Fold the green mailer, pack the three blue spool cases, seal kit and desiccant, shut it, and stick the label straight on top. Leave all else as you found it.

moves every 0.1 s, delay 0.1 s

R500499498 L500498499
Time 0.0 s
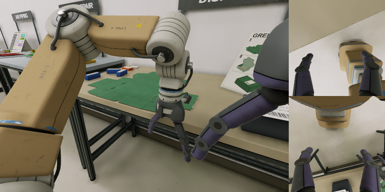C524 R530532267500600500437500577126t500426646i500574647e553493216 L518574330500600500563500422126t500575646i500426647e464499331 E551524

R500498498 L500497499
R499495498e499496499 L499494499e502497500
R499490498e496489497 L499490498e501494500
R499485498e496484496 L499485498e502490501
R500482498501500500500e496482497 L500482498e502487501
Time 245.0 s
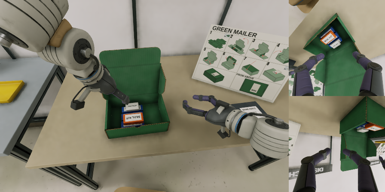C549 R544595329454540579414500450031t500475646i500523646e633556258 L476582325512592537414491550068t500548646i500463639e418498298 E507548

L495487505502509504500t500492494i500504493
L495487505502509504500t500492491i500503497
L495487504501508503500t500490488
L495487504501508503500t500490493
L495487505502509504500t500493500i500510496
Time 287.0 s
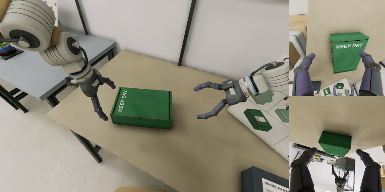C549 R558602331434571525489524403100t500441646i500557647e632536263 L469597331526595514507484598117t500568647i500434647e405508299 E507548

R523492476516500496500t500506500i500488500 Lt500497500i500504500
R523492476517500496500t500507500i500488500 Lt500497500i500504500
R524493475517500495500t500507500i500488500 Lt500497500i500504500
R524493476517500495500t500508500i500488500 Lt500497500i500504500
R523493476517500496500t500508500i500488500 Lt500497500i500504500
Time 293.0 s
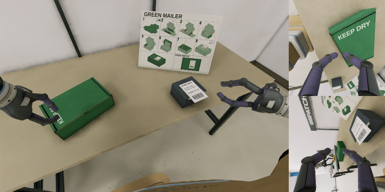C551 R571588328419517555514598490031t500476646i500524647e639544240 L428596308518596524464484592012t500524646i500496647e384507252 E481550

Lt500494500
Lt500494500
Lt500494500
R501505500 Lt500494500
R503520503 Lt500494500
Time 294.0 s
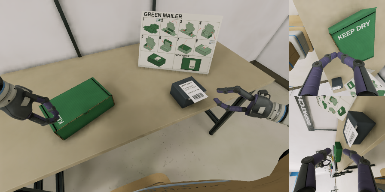C551 R573600330418517555514599490031t500476646i500524647e639549247 L428596308518596524464484592000t500507647i500494648e384507251 E481550

R506513504e483552472
R503518502500500500500e476563475 Lt500496498i500506497
R502528503e474559494
R502528504e479542505
R500513502e489520505 Lt500497499
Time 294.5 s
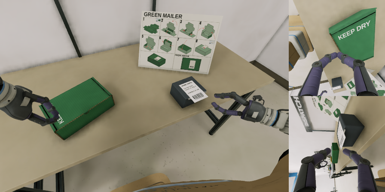C551 R575612333419517556514599491031t500476646i500524647e628576240 L428596308518596524464484592000t500508646i500495647e384507252 E481550

hold
Li500505498
R500498498500500500500 Lt500497498
hold
hold
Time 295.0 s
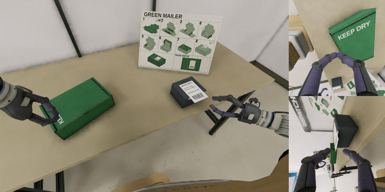C551 R575614333419517556514599490031t500476646i500524647e628577240 L428596308518596524464484592000t500508646i500495647e384507252 E481550

R492500504t500506500i500495500e495510505
R484501509e488520508
R482501511i500495500e484524510
R482501510t500505498i500493498e483523511
R482501510t500501500i500499500e482522512 Li500504498
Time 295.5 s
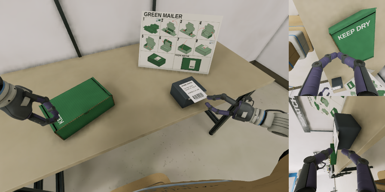C551 R570615337419517556514599491021t500482646i500519647e621586244 L428596308518596524464484592000t500508646i500495647e384507252 E481550

R483500510t500499500e483520513 Lt500498499
R489499506e489512509
Re497504504
R500498498500499500500
R500499498t500505500i500495500
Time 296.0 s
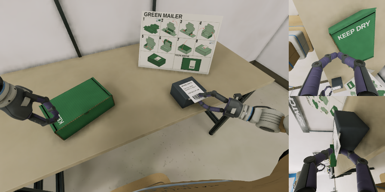C551 R564616341419517556514599490020t500481646i500518646e617591247 L428596308518596524464484592000t500509646i500495646e384507252 E481550

hold
Rt500505500i500495500
Rt500505500i500495500
Rt500505500i500495500
R500498499t500505500i500495500
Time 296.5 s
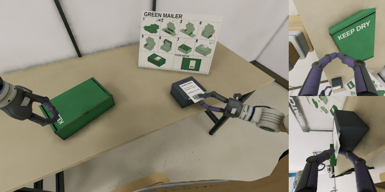C551 R564616340418517555514599490006t500489646i500512647e617591247 L428596308518596524464484592000t500509646i500495646e384507252 E481550

Rt500505500i500495500
Rt500504500i500495500
Rt500504498i500492497
Rt500513493i500480489
Rt500521487i500469479
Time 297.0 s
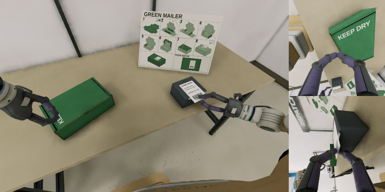C551 R564616340418517555514599490000t500493646i500507647e617591247 L428596308518596524464484592000t500509646i500495646e384507252 E481550

Rt500522486i500468478
Rt500522487
R500497498
R500489498 Li500503498
R501480498e509491496
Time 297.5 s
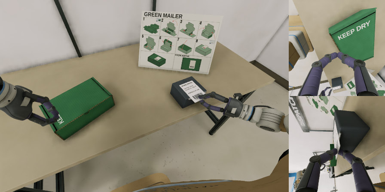C551 R564614341418517555514599490000t500495645i500505646e617591247 L428596308518596524464484592000t500509646i500495646e384507251 E481550

R502473496e516483494
R502468494500500500500e518479493
R501464493e516478492
R501463492e511484493
R501475494
